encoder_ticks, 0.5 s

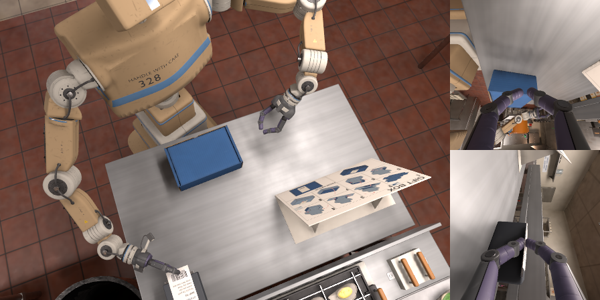R joints 37 44 -63 50 15 37 65, 600 -369 895, 85 52 -9, 7 5 100, 0, tips 0 -6 145, 0 6 146. L joints 88 51 -98 97 -49 25 -37, 409 185 942, -1 -65 -76, 100 1 -2, 5, tips 0 11 146, 0 -10 147. Torso joints 517. Base. Camera 669 -234 2081, -24 21 -95, 63 77 1
2473,2552,1335,2612,2223,2466,2783,0,0,-6,145,0,6,146,3054,2626,932,3148,1487,2334,1627,5,0,11,146,0,-10,147,517,0,0,2048

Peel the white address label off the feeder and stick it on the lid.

2443,2623,1337,2755,2233,2392,2787,0,0,14,134,0,-22,129,3110,2458,917,3048,1417,2311,1650,5,0,12,146,0,-10,147,517,0,0,2048
